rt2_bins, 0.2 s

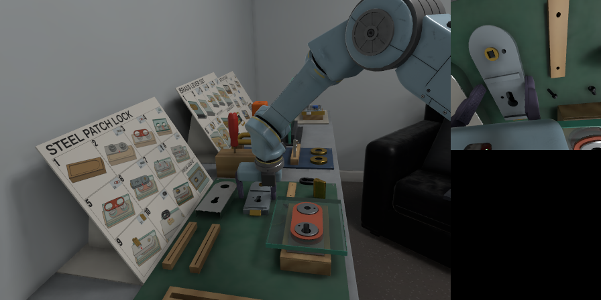R 674 -153 16, 11 -17 -98, -85 -52 -1, 72. Base. Camera 231 416 403, 68 -65 -34, -71 -70 -8

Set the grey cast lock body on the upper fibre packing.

0 129 128 128 128 128 128 142 128 128 128
